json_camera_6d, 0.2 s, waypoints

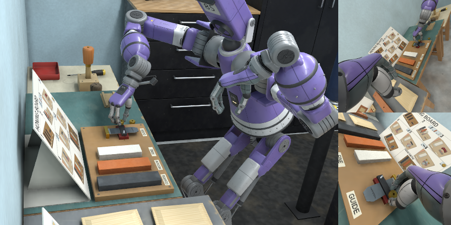R -186 31 1611, -8 89 46, -64 30 -71, 18, tips 15 30 124, 24 63 125, 6 63 125, -10 42 57. L 165 -12 1145, -9 89 45, 95 22 -23, 30, tips 15 -24 124, 21 -69 126, 4 -69 125, -12 -70 122. Base. Camera 834, 9 -89 -45
{"right": {"position": [-0.186, 0.031, 1.611], "rotation": [0.764, 0.351, -0.541, -0.639, 0.304, -0.706], "gripper": 0.018, "thumb": [0.015, 0.030, 0.124], "index": [0.024, 0.063, 0.125], "middle": [0.006, 0.063, 0.125], "ring": [-0.010, 0.042, 0.057]}, "left": {"position": [0.165, -0.012, 1.145], "rotation": [0.302, -0.409, 0.861, 0.949, 0.216, -0.230], "gripper": 0.030, "thumb": [0.015, -0.024, 0.124], "index": [0.021, -0.069, 0.126], "middle": [0.004, -0.069, 0.125], "ring": [-0.012, -0.070, 0.122]}, "base": [0.000, 0.000, 0.000]}

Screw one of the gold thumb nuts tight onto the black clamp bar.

{"right": {"position": [-0.186, 0.032, 1.612], "rotation": [0.469, 0.445, -0.763, -0.879, 0.150, -0.452], "gripper": 0.003, "thumb": [0.016, 0.037, 0.122], "index": [0.023, 0.059, 0.124], "middle": [0.006, 0.061, 0.124], "ring": [-0.010, 0.042, 0.057]}, "left": {"position": [0.165, -0.011, 1.144], "rotation": [0.302, -0.409, 0.861, 0.949, 0.217, -0.230], "gripper": 0.030, "thumb": [0.015, -0.024, 0.124], "index": [0.021, -0.069, 0.126], "middle": [0.004, -0.069, 0.125], "ring": [-0.012, -0.070, 0.122]}, "base": [0.000, 0.000, 0.000]}
